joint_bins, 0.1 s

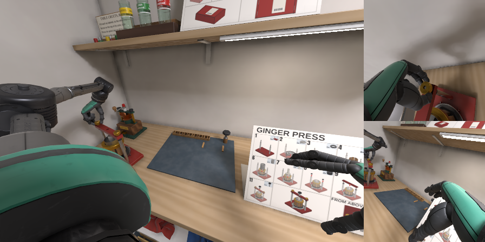R joints 65 65 -61 131 106 -29 -3, 375 0 272, -4 64 -77, 49 68 54, 96, tips 15 -12 123, 21 106 124, 4 106 125, -13 107 122, -28 104 102. L joints 31 108 -44 58 76 -93 102, 162 823 223, 0 0 -100, 82 -58 0, 21, tips 15 -30 124, 24 -67 125, 6 -66 125, -9 -41 63, -21 -39 57. Torso joints 295. Base. Head 46 26. Camera 98 66 527, 59 64 -48, 71 -70 -5

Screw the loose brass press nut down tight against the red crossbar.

128 128 128 128 128 128 128 255 128 128 128 128 128 128 128 128 128 128 128 128 128 128 128 140 141 109 147 132 151 111 18 128 128 128 128 129 128 128 128 128 128 128 128 128 128 127 128 128 128 128 128 128
